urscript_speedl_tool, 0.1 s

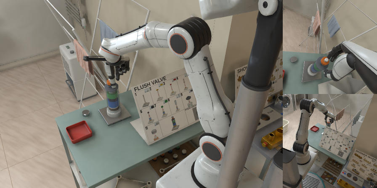R -159 798 1110, -1 100 0, 4 0 100, 48, tips 21 32 176, 33 102 178, 9 101 177, -14 57 94, -30 56 84. Base. Camera 1035, -2 62 78, 100 3 0

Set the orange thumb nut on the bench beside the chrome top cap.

speedl(in_tool([0.079, -0.003, 0.000, 0.00, 0.00, 0.00]), a=5)
rq_move(166)
set_thumb([0.000, 0.000, 0.000])
set_index([0.000, 0.000, 0.000])
set_middle([0.000, 0.000, 0.000])
set_ring([0.000, 0.000, 0.000])
set_little([0.000, 0.000, 0.000])
set_base([0.000, 0.000, 0.00])
